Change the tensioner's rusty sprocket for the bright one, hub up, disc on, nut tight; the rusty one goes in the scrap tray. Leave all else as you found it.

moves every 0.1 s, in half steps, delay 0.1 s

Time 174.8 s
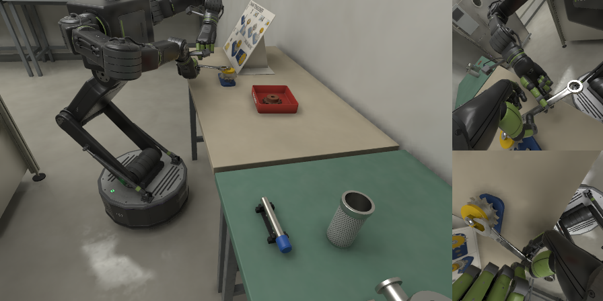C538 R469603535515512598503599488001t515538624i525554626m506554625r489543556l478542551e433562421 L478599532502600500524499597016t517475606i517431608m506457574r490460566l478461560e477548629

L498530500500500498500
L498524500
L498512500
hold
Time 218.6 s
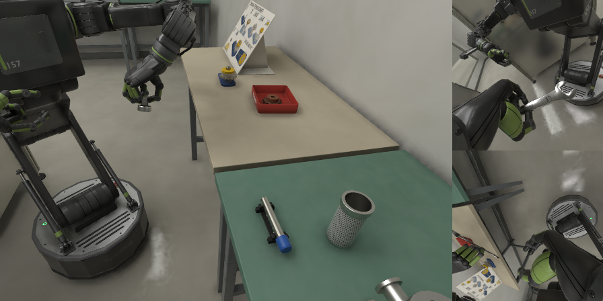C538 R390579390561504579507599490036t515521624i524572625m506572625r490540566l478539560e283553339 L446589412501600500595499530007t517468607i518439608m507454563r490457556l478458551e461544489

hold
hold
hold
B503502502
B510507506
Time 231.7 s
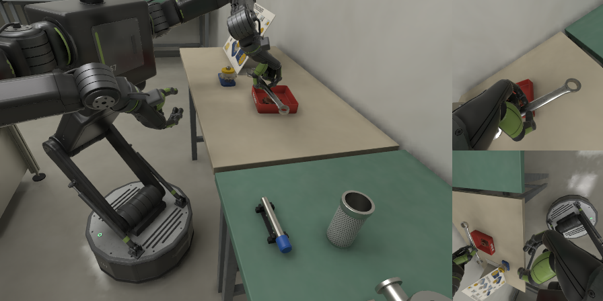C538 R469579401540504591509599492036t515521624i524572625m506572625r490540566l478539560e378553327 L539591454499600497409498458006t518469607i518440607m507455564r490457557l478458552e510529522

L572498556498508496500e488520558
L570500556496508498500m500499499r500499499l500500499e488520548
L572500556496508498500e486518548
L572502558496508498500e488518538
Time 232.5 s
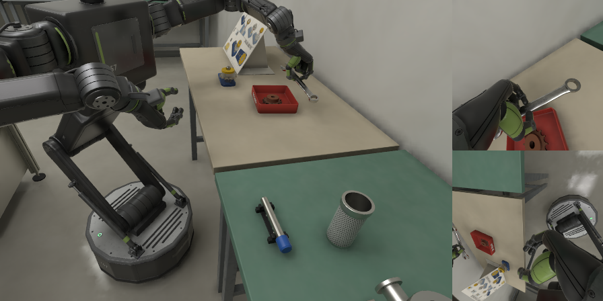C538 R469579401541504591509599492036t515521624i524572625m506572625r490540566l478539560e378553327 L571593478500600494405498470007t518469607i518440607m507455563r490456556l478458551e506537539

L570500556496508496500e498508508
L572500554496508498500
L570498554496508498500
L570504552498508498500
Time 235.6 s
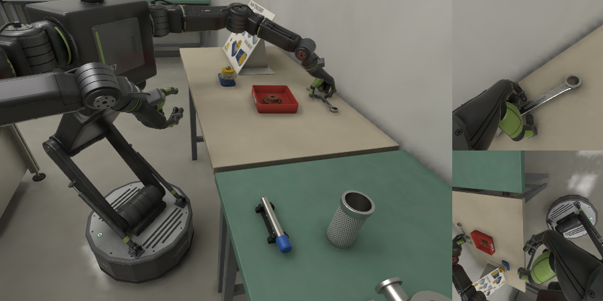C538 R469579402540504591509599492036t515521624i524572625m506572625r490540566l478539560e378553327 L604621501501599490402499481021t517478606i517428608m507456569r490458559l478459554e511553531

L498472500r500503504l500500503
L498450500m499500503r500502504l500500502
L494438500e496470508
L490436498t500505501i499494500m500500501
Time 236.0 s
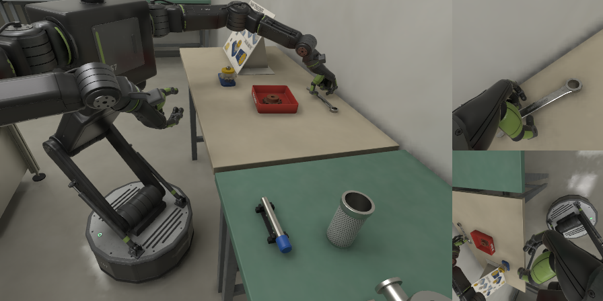C538 R469579402540504591509599492036t515521624i524572625m506572625r490540566l478539560e378553327 L604615501501599489402499481021t516478606i517428608m506456574r490460564l478460558e510549533

L476428494502500500500t499512509i498485513r500499502l501500501
L458422488506500502500t499515515i498484516
L444422486508500502500t499513514r500500501
L434420484508500502500
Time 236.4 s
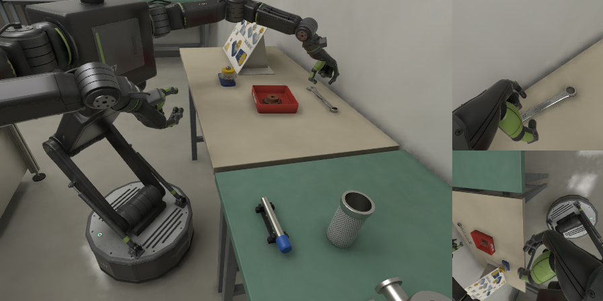C538 R469579402540504591509599492036t515521624i524572625m506572625r490540566l478539560e378553327 L598600499501600492402499481042t516491618i515412622m506456574r490460566l479460559e506542539

L430420484508500502500
L432424484508502502500e482470522
L442434484508502504500e484472514
L454450488506500504500e490478506
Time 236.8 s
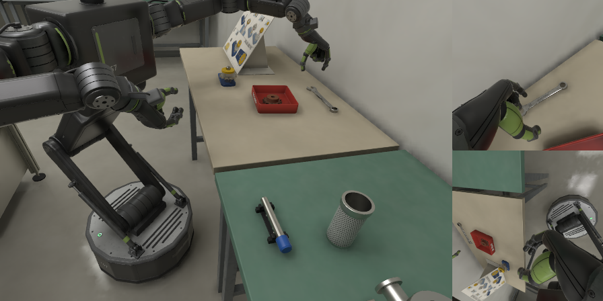C538 R469579402540504591509599492036t515521624i524572625m506572625r490540566l478539560e378553327 L584584496500600497402500481047t515495623i515411624m506456574r490460566l479460559e502536545

L472472494
L490488498
hold
hold
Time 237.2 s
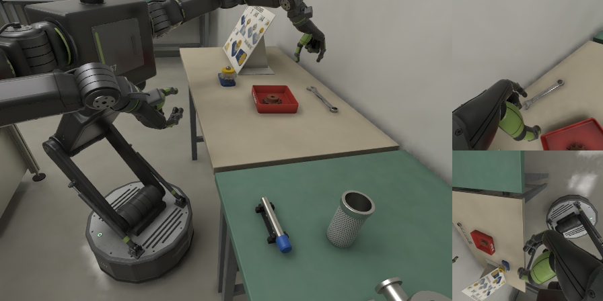C538 R469579401540504591509599492036t515521624i524572625m506572625r490540566l478539560e378553327 L579579495499600500402499481047t515496623i515411624m506456574r490460566l479460559e501535545

hold
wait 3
L496496498
hold
hold
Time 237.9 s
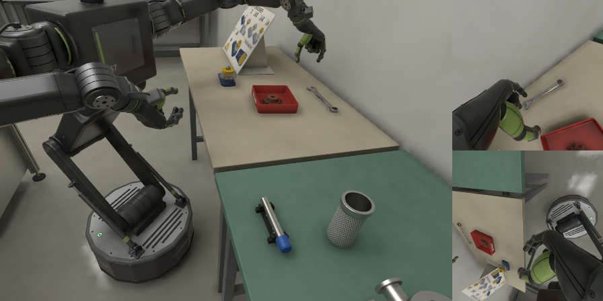C538 R469579401540504591509599492036t515521624i524572625m506572625r490540566l478539560e378553327 L579579495498600499402498481047t515496623i515411624m506456574r490460566l479460559e501535545

hold
hold
hold
hold
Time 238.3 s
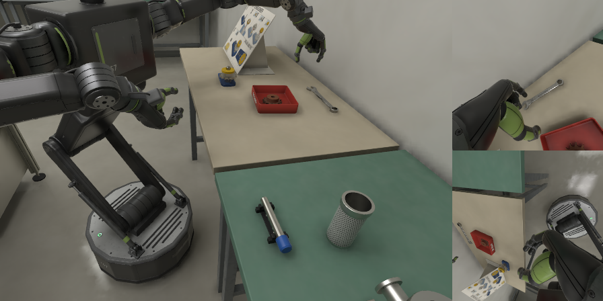C538 R469579401540504591509599492036t515521624i524572625m506572625r490540566l478539560e378553327 L579579495498600499402498481047t515496623i515411624m506456574r490460566l479460559e501535545

hold
hold
hold
hold
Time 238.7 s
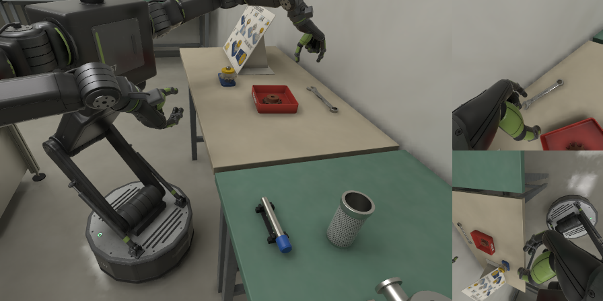C538 R469579401540504591509599492036t515521624i524572625m506572625r490540566l478539560e378553327 L579579495498600499402498481047t515496623i515411624m506456574r490460566l479460559e501535545

done
